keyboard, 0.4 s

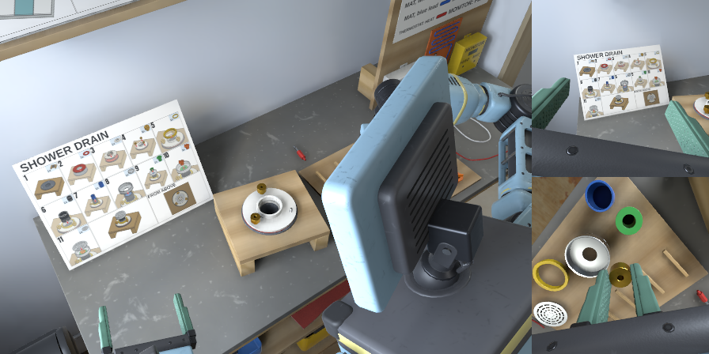R 275 891 807, 1 100 0, -100 1 -3, 24. L -211 729 344, -36 7 93, 90 29 33, 110. Base. Camera 1910, -1 76 65, 100 1 0

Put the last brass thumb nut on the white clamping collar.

R> a74 r2 s27 q16 x23
